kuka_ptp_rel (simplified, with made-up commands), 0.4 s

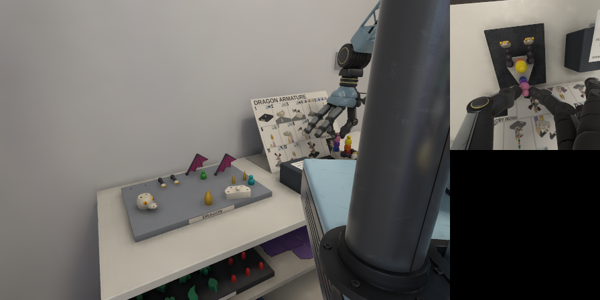R joints 23 43 33 98 -22 48 -99, 739 29 135, -4 9 -99, -46 88 10, 12, tips 0 -19 174, 30 117 164, 0 16 177, -30 116 164. Torso joints 516. Camera -233 291 409, 93 17 -34, 17 -98 -4

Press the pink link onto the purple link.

PTP_REL {A1 0.45, A2 -1.37, A3 0.69, A4 0.07, A5 0.70, A6 1.20, A7 -0.27}
GRIP(15.9)
SET_thumb({thumb_x 0.0, thumb_y -3.2, thumb_z -0.5})
SET_middle({middle_x 0.0, middle_y 6.2, middle_z 0.2})
